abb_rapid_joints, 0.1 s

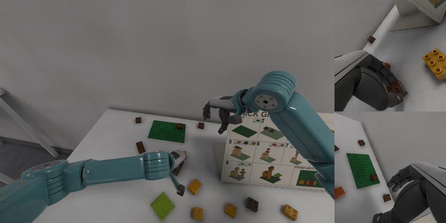R joints 55 35 -35 121 49 -95 28, 488 -153 219, 0 1 -100, 90 44 1, 62, tips 15 8 124, 21 85 126, 4 85 125. L joints 52 20 -81 110 18 -74 55, 405 -27 24, 0 0 -100, -85 52 0, 25, tips 15 -26 124, 21 -66 126, 4 -66 125. Torso joints 311. Base. Head 2 42. Camera 151 3 573, 74 3 -67, 4 -100 0
T_ROB_R: MoveAbsJ [54.5,35.4,-35.4,120.6,48.9,-94.7,27.6], vmax, fine, tool0;
T_ROB_R: g_MoveTo 61.5;
T_ROB_R: Set_thumb [15.0,8.4,124.1];
T_ROB_R: Set_index [21.2,85.1,125.6];
T_ROB_R: Set_middle [4.4,84.8,125.3];
T_ROB_L: MoveAbsJ [52.1,19.8,-80.6,110.2,18.2,-74.4,54.9], vmax, fine, tool0;
T_ROB_L: g_MoveTo 25.3;
T_ROB_L: Set_thumb [15.3,-25.8,124.2];
T_ROB_L: Set_index [20.5,-66.1,125.5];
T_ROB_L: Set_middle [4.2,-66.2,125.1];
Set_torso [310.5];
Set_base [0.0,0.0,0.0];
Set_head [2.0,41.9];

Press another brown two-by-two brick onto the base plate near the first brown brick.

T_ROB_R: g_MoveTo 61.3;
T_ROB_R: Set_thumb [15.1,8.5,124.1];
T_ROB_R: Set_index [21.3,84.7,125.6];
T_ROB_R: Set_middle [4.4,85.0,125.3];
T_ROB_L: MoveAbsJ [52.5,19.8,-80.3,110.9,18.7,-75.2,54.9], vmax, fine, tool0;
T_ROB_L: g_MoveTo 10.4;
T_ROB_L: Set_thumb [19.0,-57.2,111.8];
T_ROB_L: Set_index [19.9,-43.3,117.3];
T_ROB_L: Set_middle [4.0,-54.7,120.9];
Set_head [2.1,41.9];
